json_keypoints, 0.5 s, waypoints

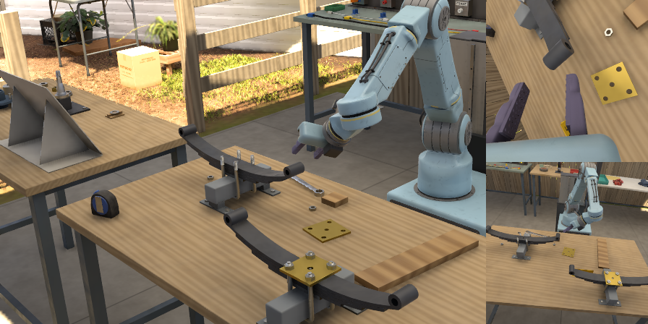R 536 -22 200, -1 -72 -70, -85 38 -38, 46. Camera 1645 1115 824, -57 -73 -37, -77 64 -7
{"arm": {"points": [537.6, 63.8, 283.0, 564.2, -35.0, 212.0, 508.1, -9.9, 187.1]}}

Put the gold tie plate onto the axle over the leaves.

{"arm": {"points": [524.4, 92.2, 178.0, 565.8, -1.0, 106.7, 503.6, 10.4, 86.5]}}
